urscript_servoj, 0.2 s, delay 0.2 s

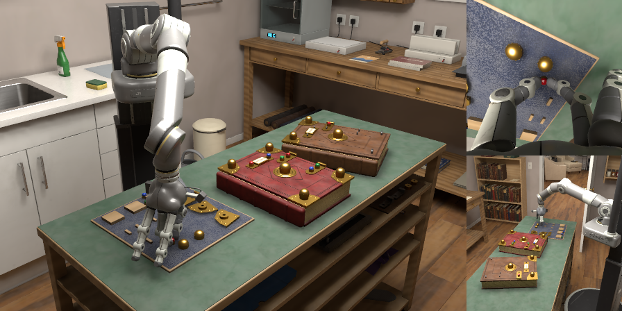R joints -10 69 -26 60 12 67 4, 770 -39 892, 0 0 -100, 77 -64 0, 9, tips 0 -17 176, 30 120 161, 0 14 178, -30 123 158. Torso joints 867. Base. Camera 1832 -204 1616, -87 27 -42, 30 95 0
servoj([-0.1701, 1.2129, -0.4608, 1.0409, 0.2033, 1.1664, 0.0674])
rq_move(241)
set_thumb([0.000, -0.017, 0.176])
set_index([0.030, 0.120, 0.161])
set_middle([0.000, 0.014, 0.178])
set_ring([-0.030, 0.123, 0.158])
set_torso([0.867])
set_base([0.000, 0.000, 0.0000])

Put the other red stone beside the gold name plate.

servoj([-0.1727, 1.1985, -0.4631, 1.0489, 0.1976, 1.1739, 0.0652])
rq_move(255)
set_thumb([0.000, 0.000, 0.169])
set_index([0.030, 0.110, 0.169])
set_middle([0.000, -0.011, 0.165])
set_ring([-0.030, 0.111, 0.168])
set_base([0.000, 0.000, -0.0003])
